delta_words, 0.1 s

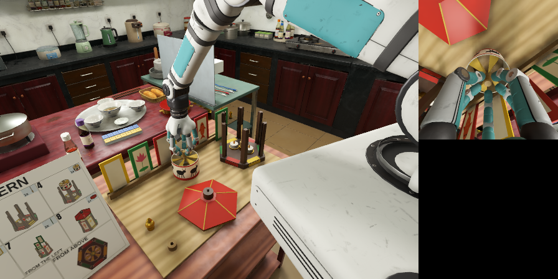R -116 521 704, 0 100 0, -60 0 80, 29, tips 0 -23 146, 22 -7 146, 13 18 147, -13 19 147, -21 -7 147. Base. Camera 642, -2 56 83, 100 3 0

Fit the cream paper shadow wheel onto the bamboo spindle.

R down 12 tipaway 0 open 1t500500500i500500500m500500500r500500500l500500500 B500500500
